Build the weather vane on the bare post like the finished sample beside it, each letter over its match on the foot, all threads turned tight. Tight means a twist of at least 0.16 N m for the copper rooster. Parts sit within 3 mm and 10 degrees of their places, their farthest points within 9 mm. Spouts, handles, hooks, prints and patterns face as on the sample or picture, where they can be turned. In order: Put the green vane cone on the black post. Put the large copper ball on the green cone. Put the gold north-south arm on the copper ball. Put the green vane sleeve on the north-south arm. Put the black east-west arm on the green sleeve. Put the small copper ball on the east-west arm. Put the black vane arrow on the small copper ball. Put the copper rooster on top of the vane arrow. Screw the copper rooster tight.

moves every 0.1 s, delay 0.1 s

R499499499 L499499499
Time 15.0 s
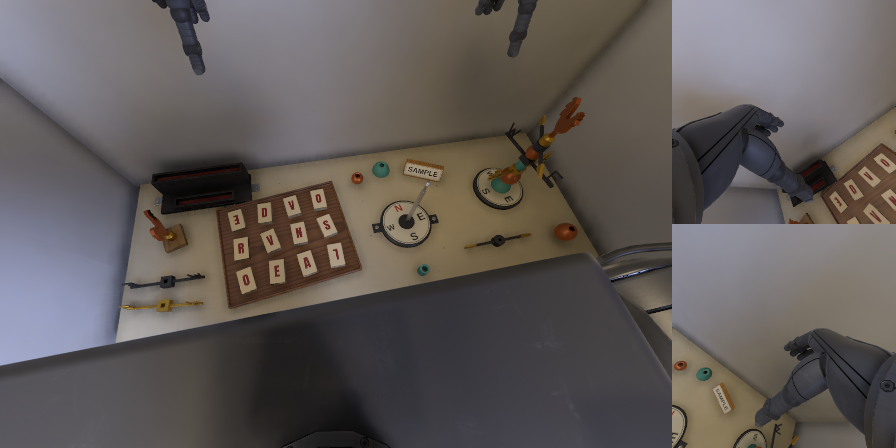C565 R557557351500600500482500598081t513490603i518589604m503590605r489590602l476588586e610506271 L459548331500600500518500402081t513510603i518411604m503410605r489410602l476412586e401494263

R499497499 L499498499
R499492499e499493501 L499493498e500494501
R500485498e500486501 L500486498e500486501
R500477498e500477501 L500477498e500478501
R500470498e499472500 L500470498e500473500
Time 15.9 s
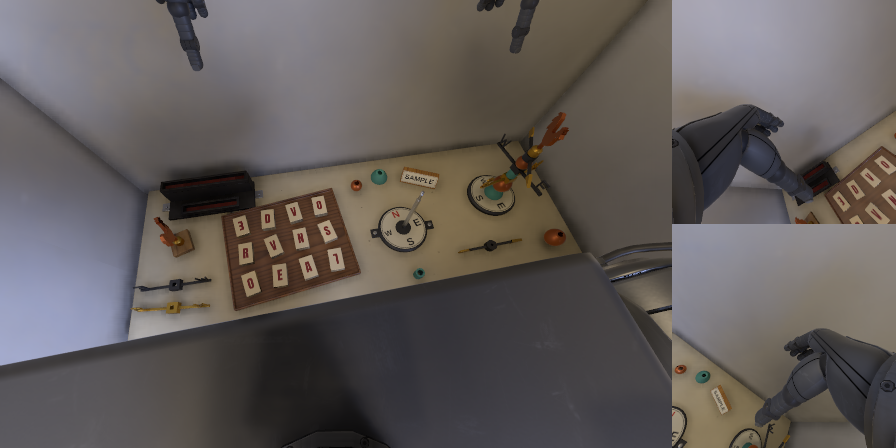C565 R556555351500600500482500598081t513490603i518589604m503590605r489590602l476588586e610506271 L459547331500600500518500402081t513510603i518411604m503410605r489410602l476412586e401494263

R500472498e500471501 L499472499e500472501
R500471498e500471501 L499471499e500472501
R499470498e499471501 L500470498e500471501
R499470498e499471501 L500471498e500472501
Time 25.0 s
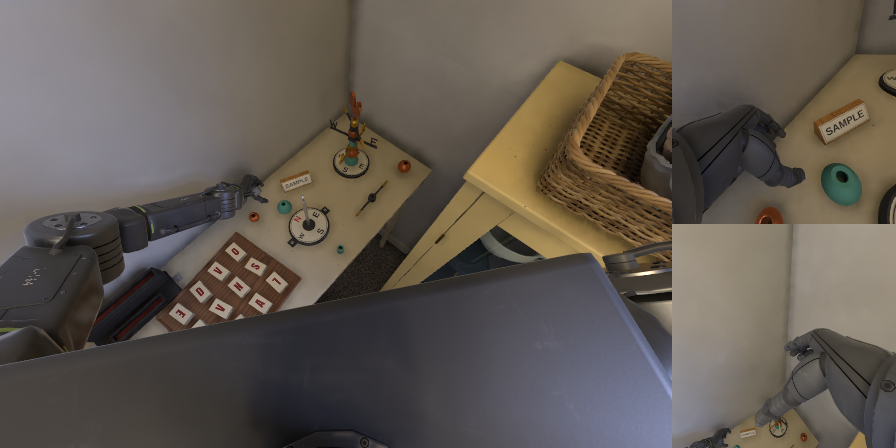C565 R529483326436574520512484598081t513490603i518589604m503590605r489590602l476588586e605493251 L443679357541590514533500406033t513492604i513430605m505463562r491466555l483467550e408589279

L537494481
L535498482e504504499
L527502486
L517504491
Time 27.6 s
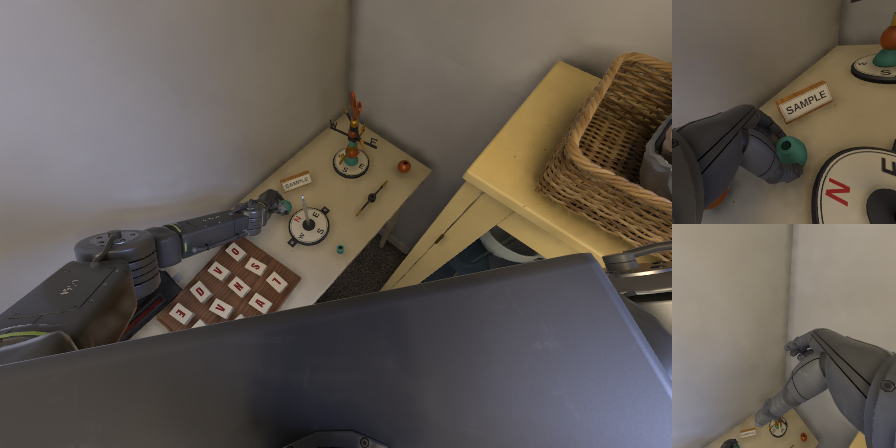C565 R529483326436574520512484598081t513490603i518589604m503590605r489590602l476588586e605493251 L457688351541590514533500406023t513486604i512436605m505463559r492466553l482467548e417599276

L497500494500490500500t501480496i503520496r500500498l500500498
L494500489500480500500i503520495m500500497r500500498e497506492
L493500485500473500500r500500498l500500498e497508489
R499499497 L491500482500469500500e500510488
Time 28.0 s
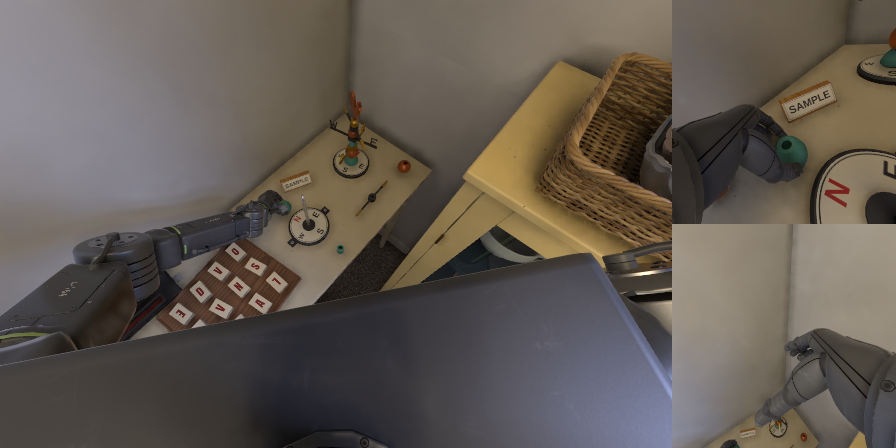C565 R529483326436574520512484598081t513490603i518589604m503590605r489590602l476588586e605493251 L456688350540590518540500408023t513485604i514436606m505463556r492466550l482467546e416599275

L491500481500468500500i501520495m500499498r500499498l500499498e503512488
L492500482499470498500
L496498486494478490500
L500497491488487479500
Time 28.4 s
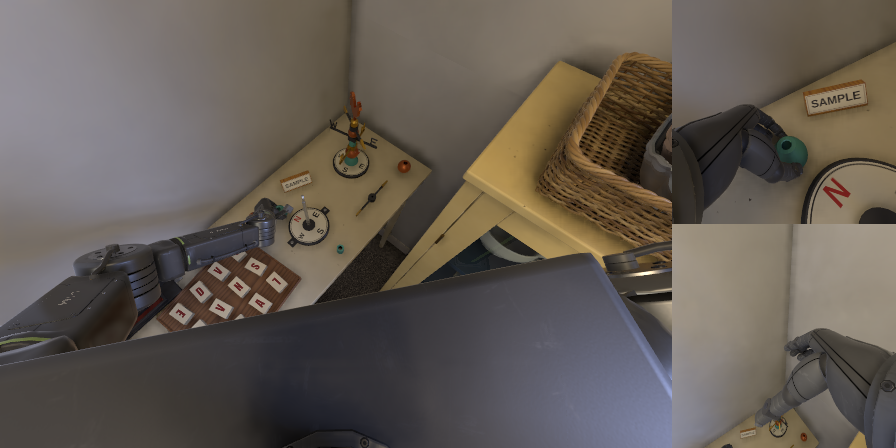C565 R529483326436574520512484598081t513490603i518589604m503590605r489590602l476588586e604493251 L454688345533590530568500426023t513485605i513436605m505462553r492466548l482467544e416602271

L502495495484495470500r500499499l500499500
L505494496483499467500
L509495496488500475500
L512496495493500485500e495492505
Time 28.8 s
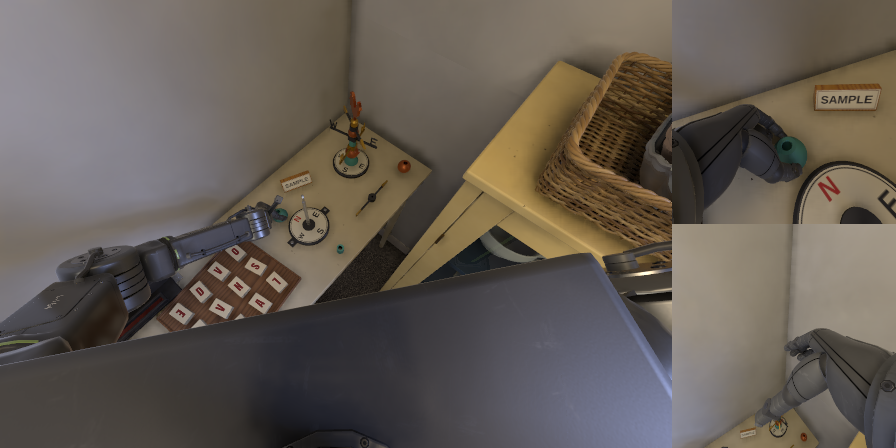C565 R529483326436574520512484598081t513490603i518589604m503590605r489590602l476588586e604493251 L454687343552583521572472436023t512485605i513437605m505462553r492465547l482466543e411600271

L513497495e500497503
L512498495t502485497i501514497e502500502
L509499496500500499500t501495499i501505499e502501501
L506500496501500501500t500501500i500499500
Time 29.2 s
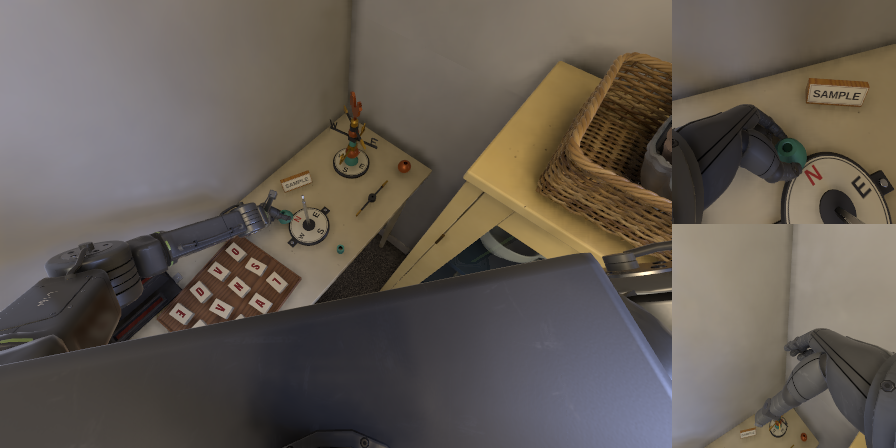C565 R529483326436574520512484598081t513490603i518589604m503590605r489590602l476588586e605493251 L459686341562577516567459438022t512484605i513437605m505462553r492465547l482465543e410599271

L506502495508499509500t499502500i500499500
L507503494514498517500t499502500i500498500
L506503495514497517500t500503500i500498500
L505502497510498511500t500496500i500503500m500501509r500502508l501502507
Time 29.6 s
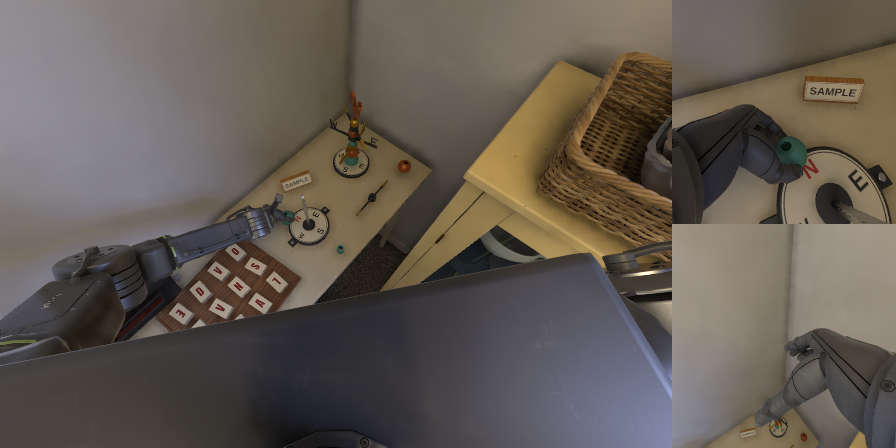C565 R529483326436574520512484598081t513490603i518589604m503590605r489590602l476588586e605493251 L460687340556580521570467437026t512487605i513435605m505462553r492465547l482465543e412601270

Lt501487499i501512499m500501508r500501507l501502505
L500501500t502480496i502519496m500500503r500500503l500500502
L499501500t501478495i502521495m500500497r500500498l500500498
Lm500500497r500500498
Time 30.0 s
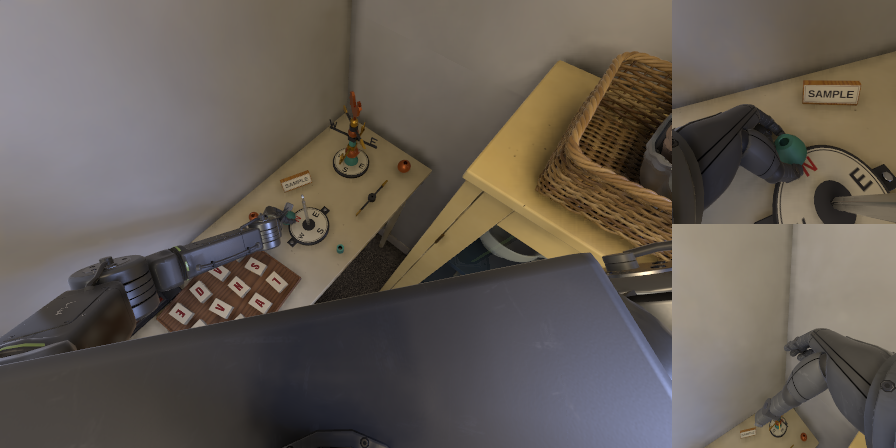C565 R529483326436574520512484598081t513490603i518589604m503590605r489590602l476588586e604493251 L461687340548583529574479436024t513486605i513435605m505463560r492466553l482467548e414604268

Lm500500497r500500498l501499498
Li502519496r500500498l501499498
Lm500500498r500500498
Lm500500498r500500498l500500498
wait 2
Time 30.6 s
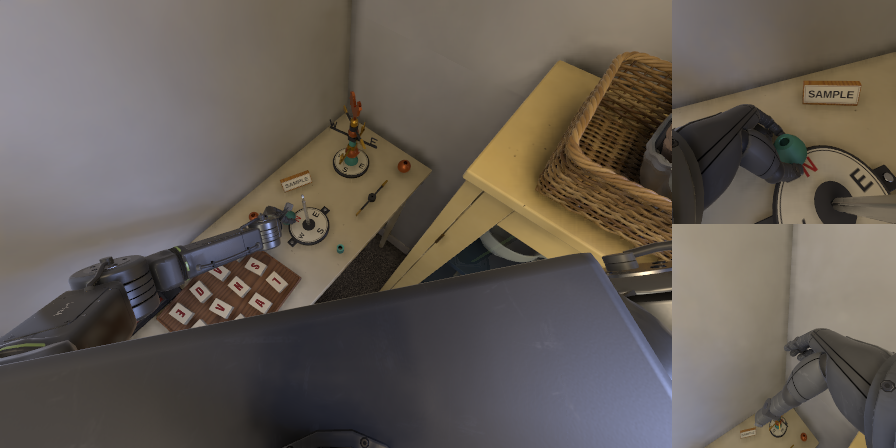C565 R529483326436574520512484598081t513490603i518589604m503590605r489590602l476588586e604493251 L461687340548583529574479436024t514486605i513436605m505463554r492466549l482466544e414604268

L499498500m500499499r499499499l500499499
L499494500
L499484500501502501500
L500472499502506503500e482486503
L500456499503512505500t500486497i501515497m500500499r500499499e472477506
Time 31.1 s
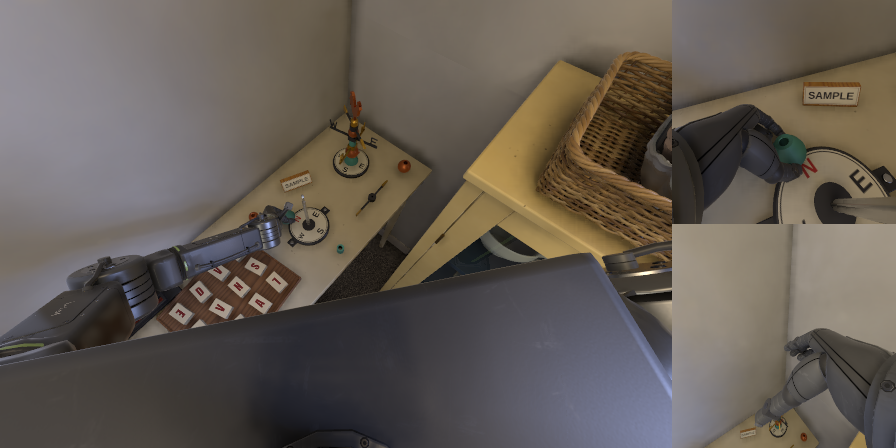C565 R529483326436574520512484598081t513490603i518589604m503590605r489590602l476588586e604493251 L461686340548583529574480435024t512485604i513435605m505462553r491465548l482465543e413604267

L500443499504518507500t500488498i501513498e466469508
L499434500505522509500t501486497i502515497e463463508
L499429500506525510500t502483497i502516497e463459507
L500427500507526510500t502481496i502518496e464456506
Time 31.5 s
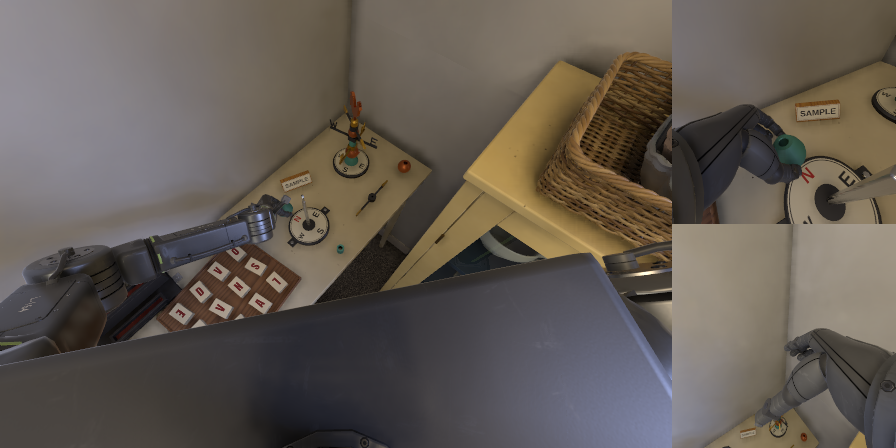C565 R529483326436574520512484598081t513490603i518589604m503590605r489590602l476588586e605493251 L461670340546585525564487424025t511486604i513435605m505462552r491464547l482465543e404596269

L501426499507527509500t502479495i501520495e467455505
L507429496508527508500e472456505
L516435492509527508500
L532453485509527507500i503520496
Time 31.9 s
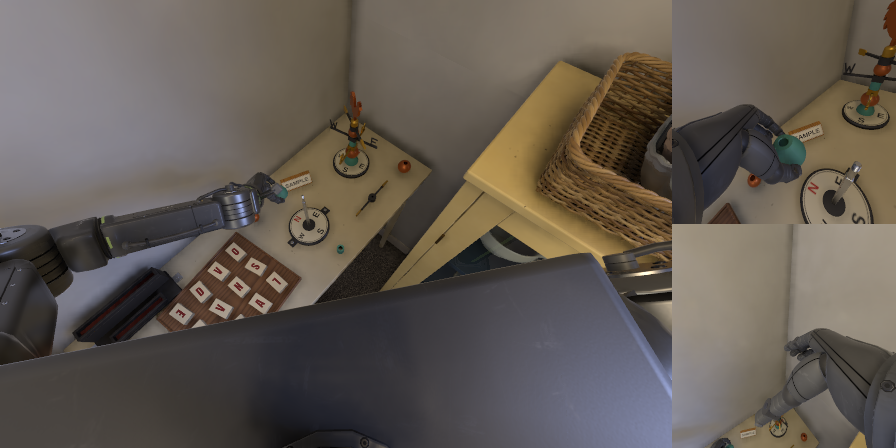C565 R529483326436574520512484598081t513490603i518589604m503590605r489590602l476588586e605493251 L461648340543588519541499409024t511486604i512435605m505462552r491464547l482465543e393582271

L544474479509525506500
L543493480507520504500
L534504484505514503500
L520507490503508501500
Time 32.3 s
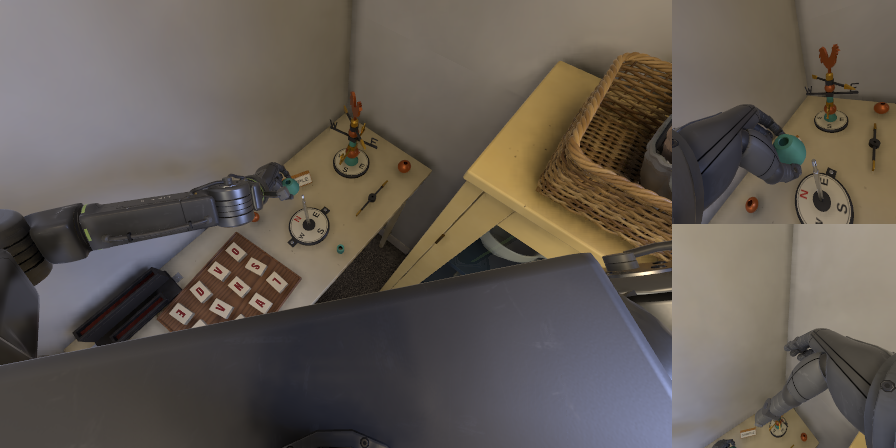C565 R529483326436574520512484598081t513490603i518589604m503590605r489590602l476588586e605493251 L472637335541590516515510402024t512485604i513435605m505462552r491464547l482465543e393578274

L511506494
hold
hold
hold
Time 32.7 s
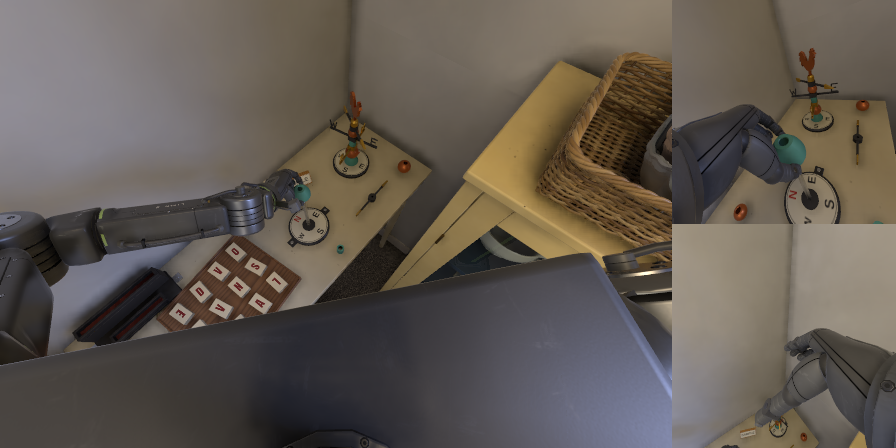C565 R529483326436574520512484598081t513490603i518589604m503590605r489590602l476588586e605493251 L478639333542590515508513401024t512485604i513435605m505462552r491464547l482465543e395581274

Lt503480496i502521495
hold
hold
L500501500501500500500
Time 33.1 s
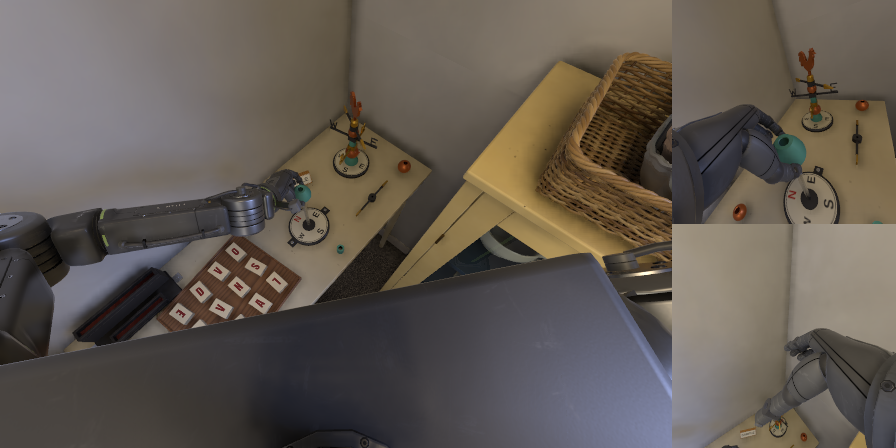C565 R529483326436574520512484598081t513490603i518589604m503590605r489590602l476588586e605493251 L478639333542590515508513401024t512485604i513435605m505462552r491464547l482465543e395581274

L500503500e502500502
L501511500e504504501
L501518499e505508500
L500523499e506512498
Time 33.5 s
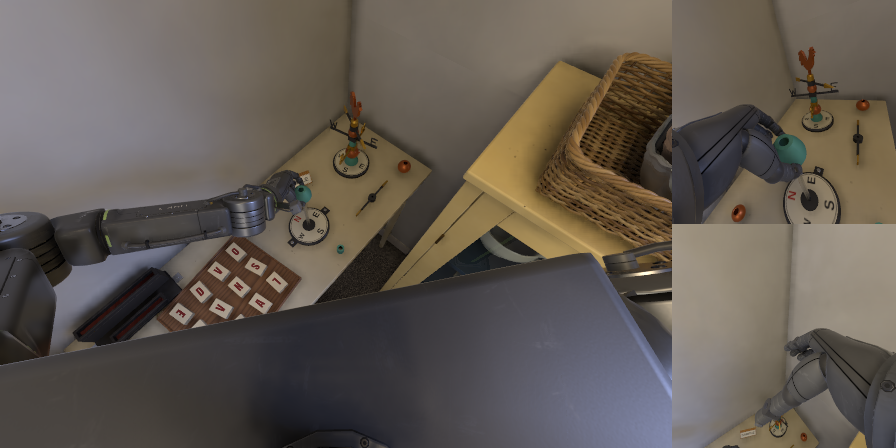C565 R529483326436574520512484598081t513490603i518589604m503590605r489590602l476588586e605493251 L478641333542590516508514401024t512485604i513435605m505462552r491464547l482465543e395581274

L499524498e506513497
L499521498e506511497
L500519498
L500523499t501486497i501514497
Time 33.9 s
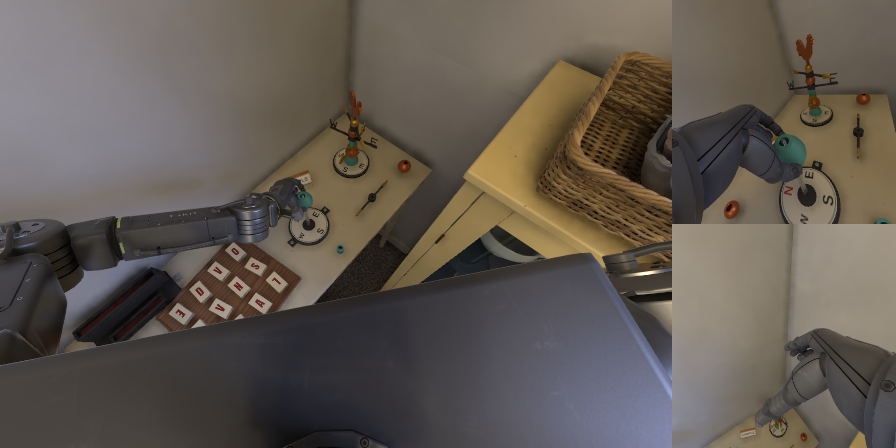C565 R529483326436574520512484598081t513490603i518589604m503590605r489590602l476588586e604493251 L478648333542590516508514401024t512485605i513435605m505462552r491464547l482465543e397585274

L500529499t501491499i501509499
L500535498t501489498i501512498
L499538499t501487498i502514498e514520495
L499539499t501485497i501516497e515520495
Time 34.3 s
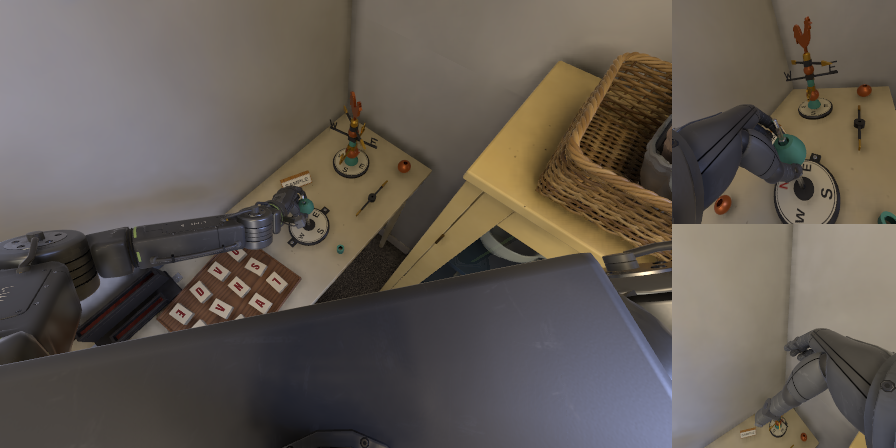C565 R529483326436574520512484598081t513490603i518589604m503590605r489590602l476588586e605493251 L478658333542589516508514401025t512486604i513434605m505462552r491464547l482465543e400589272

L499539499t501483497i502518497e516520494
L500540498t502481496i502520496e518521493
L500539498t502480495e519521492
L500539499i502520495e521521492
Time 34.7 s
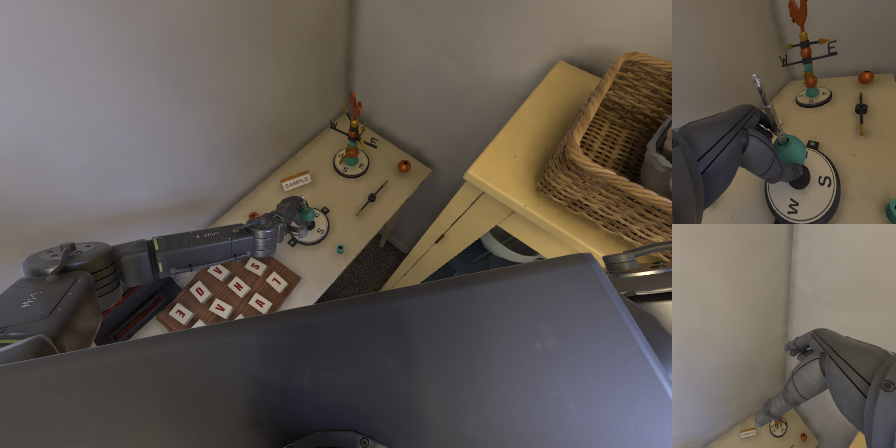C565 R529483326436574520512484598081t513490603i518589604m503590605r489590602l476588586e604493251 L478671333542589516507514401024t512486604i513435605m505462552r491464547l482465543e405596270

L499537499e521520492
L499530498e518516493
L500522498t501485497i502515497e513512495
L499513498t500495500i500505500
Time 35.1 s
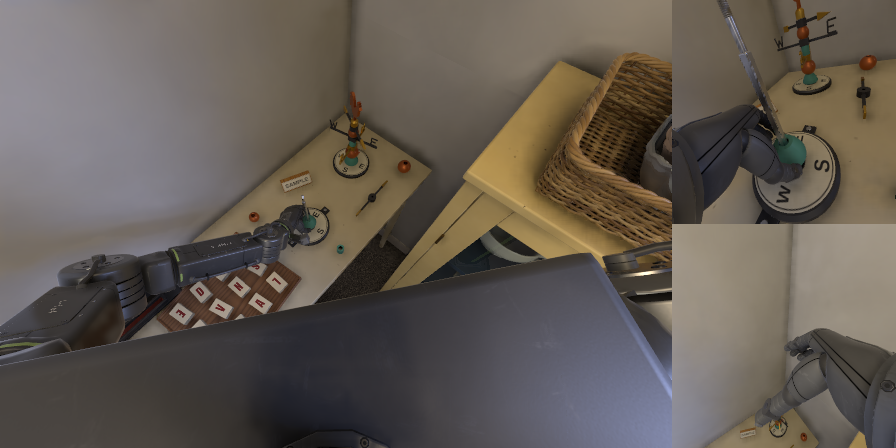C565 R529483326436574520512484598081t513490603i518589604m503590605r489590602l476588586e604493251 L478682333542589516507514401024t513485604i512435605m505462552r491464547l482465543e411602268

L500507499t500501500i500499500
Lt500502500
Lt500502500i500499500
Lt500502500i500498500
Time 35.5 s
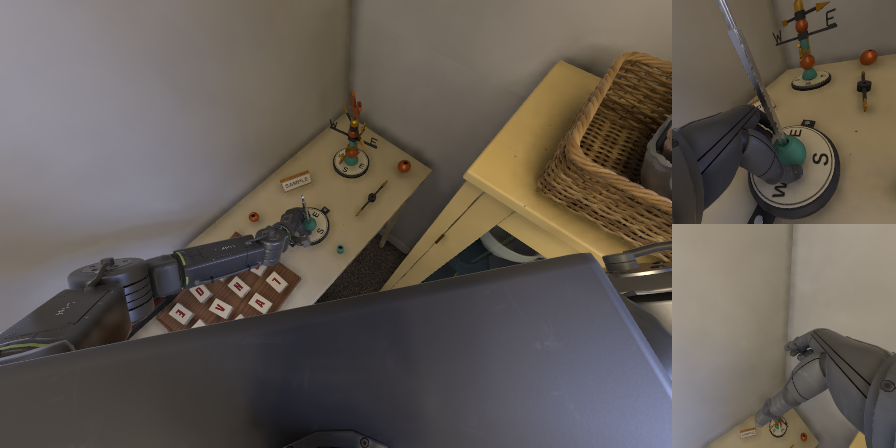C565 R529483326436574520512484598081t513490603i518589604m503590605r489590602l476588586e604493251 L478684333542590516508514401027t512487604i512433605m505462552r491464547l482465543e413604267

Lt500502500
Lt500502500
Lt500502500
L499498499t500505500i500498500
L499488499t500505500m500501504r500502502l500502502
L499475499m500501505r500502505l500501504
L499458499t500501500m500500505r500501504
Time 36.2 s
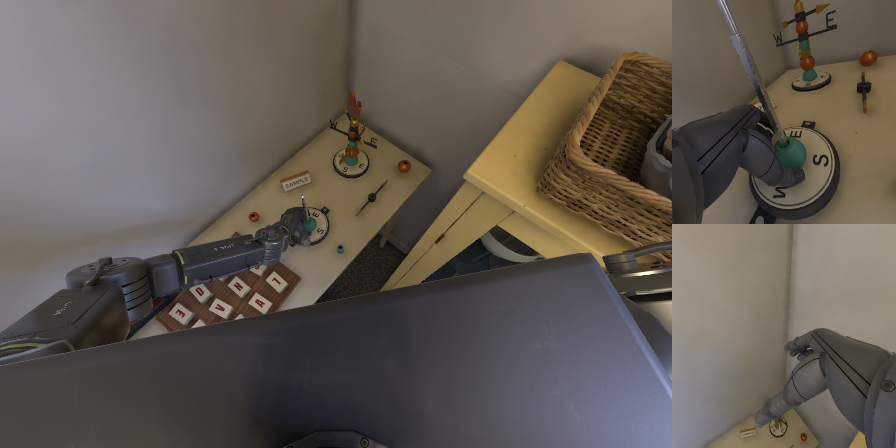C565 R529483326436574520512484598081t513490603i518589604m503590605r489590602l476588586e604493251 L478683333542590516508514401033t512492604i512430605m505463554r492465548l482466544e413604267

L500445499t500499500m500500505r500500503l500500502e473470512
L500437499m500500505r500500502l501501504e471465514
L500432499e472462514
L500430498r500500502e474462513
